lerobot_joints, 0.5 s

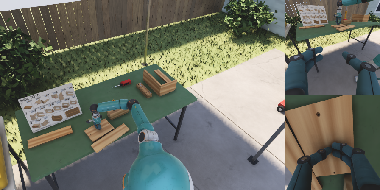R joints 57 85 -42 82 90 -81 62, 483 -507 30, -2 1 -100, 62 -79 -2, 0, tips 0 -10 141, 12 6 142, -12 6 142. L joints 33 66 -18 95 139 -60 1, 472 211 93, 13 -96 -26, -99 -13 -4, 50, tips 0 34 146, 12 -33 146, -12 -33 146. Torso joints 421. Base. Camera 94 464 1359, 3 -73 -68, -100 -8 5
{"right_j1.pos": 56.6, "right_j2.pos": 85.4, "right_j3.pos": -42.4, "right_j4.pos": 81.8, "right_j5.pos": 90.0, "right_j6.pos": -81.1, "right_j7.pos": 62.4, "right_grip.pos": 0, "right_thumb_x.pos": 0.0, "right_thumb_y.pos": -10.4, "right_thumb_z.pos": 140.6, "right_index_x.pos": 11.5, "right_index_y.pos": 6.2, "right_index_z.pos": 141.8, "right_middle_x.pos": -11.5, "right_middle_y.pos": 6.3, "right_middle_z.pos": 142.0, "left_j1.pos": 32.9, "left_j2.pos": 65.6, "left_j3.pos": -18.2, "left_j4.pos": 94.8, "left_j5.pos": 139.4, "left_j6.pos": -60.5, "left_j7.pos": 1.2, "left_grip.pos": 40, "left_thumb_x.pos": 0.0, "left_thumb_y.pos": 34.3, "left_thumb_z.pos": 145.6, "left_index_x.pos": 11.5, "left_index_y.pos": -32.7, "left_index_z.pos": 146.4, "left_middle_x.pos": -11.5, "left_middle_y.pos": -32.7, "left_middle_z.pos": 146.1, "t1.pos": 420.8, "forward.pos": 0.0, "left.pos": 0.0, "turn_left.pos": 0.0}

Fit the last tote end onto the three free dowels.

{"right_j1.pos": 60.1, "right_j2.pos": 81.2, "right_j3.pos": -43.3, "right_j4.pos": 72.3, "right_j5.pos": 87.6, "right_j6.pos": -82.5, "right_j7.pos": 56.8, "right_grip.pos": 7, "right_thumb_x.pos": 0.0, "right_thumb_y.pos": -14.3, "right_thumb_z.pos": 144.1, "right_index_x.pos": 11.5, "right_index_y.pos": 11.4, "right_index_z.pos": 145.4, "right_middle_x.pos": -11.5, "right_middle_y.pos": 11.5, "right_middle_z.pos": 145.6, "left_j1.pos": 33.3, "left_j2.pos": 65.6, "left_j3.pos": -18.4, "left_j4.pos": 94.8, "left_j5.pos": 139.2, "left_j6.pos": -60.4, "left_j7.pos": 1.5, "left_grip.pos": 40, "left_thumb_x.pos": 0.0, "left_thumb_y.pos": 34.0, "left_thumb_z.pos": 145.6, "left_index_x.pos": 11.5, "left_index_y.pos": -33.6, "left_index_z.pos": 146.4, "left_middle_x.pos": -11.5, "left_middle_y.pos": -33.0, "left_middle_z.pos": 146.1, "t1.pos": 420.5, "forward.pos": -0.1, "left.pos": -0.1, "turn_left.pos": 0.0}
